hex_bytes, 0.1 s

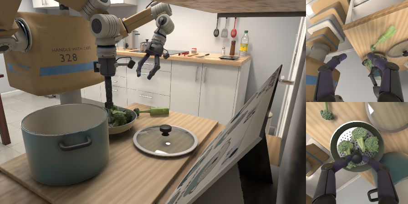R -139 233 672, 0 100 0, 22 0 -98, 21, tips 0 -19 145, 0 19 146. L -34 192 921, -37 87 -33, 66 0 -75, 52, tips 0 35 146, 0 -34 147. Base. Camera 341, 0 32 95, 100 -2 0

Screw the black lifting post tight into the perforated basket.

8008008007FE801AA9F23800800800800800800800800800800800800952800800800800800800800800800
